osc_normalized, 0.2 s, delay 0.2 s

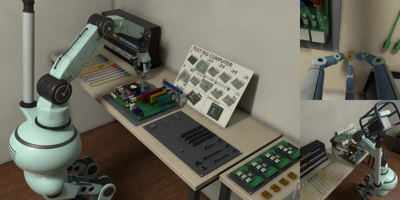R 567 159 34, 0 0 -100, 37 93 0, 33, tips 0 -25 146, 21 12 146, -22 12 146. Base. Camera -409 -1246 891, 50 69 -52, 81 -59 0

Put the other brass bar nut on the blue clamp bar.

[-0.002, 0.000, -0.067, 0.000, 0.000, 0.000, 0.53, 0.000, 0.000, 0.000, 0.000, 0.000, 0.000, 0.000, 0.000, 0.000, 0.000, 0.000, 0.000]
